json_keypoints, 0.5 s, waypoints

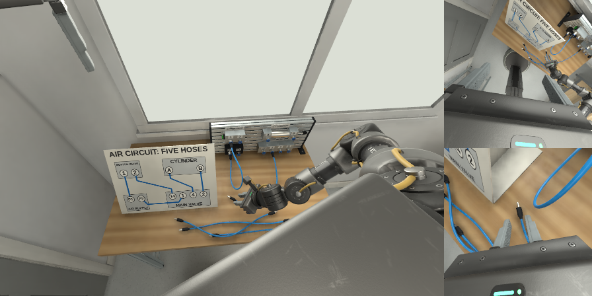R 374 -249 47, 50 31 -81, 53 -85 1, 30. L 449 81 678, 0 0 -100, 0 -100 0, 110. Base. Head -27 51. Camera 117 -35 807, 56 -29 -78, -46 -89 0
{"right": {"points": [314.3, -286.3, 143.8, 361.2, -228.1, 46.7, 387.7, -270.3, 46.9]}, "left": {"points": [449.4, 81.1, 797.8, 449.4, 16.1, 677.8, 449.4, 146.1, 677.9]}, "base": [0.0, 0.0, 0.000], "head": [-0.472, 0.890]}

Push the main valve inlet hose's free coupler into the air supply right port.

{"right": {"points": [338.0, -278.4, 116.0, 383.7, -219.2, 18.9, 411.1, -260.8, 19.2]}, "left": {"points": [450.1, 81.4, 797.7, 450.1, 16.4, 677.7, 450.0, 146.4, 677.7]}, "base": [-0.1, 0.0, 0.000], "head": [-0.471, 0.888]}
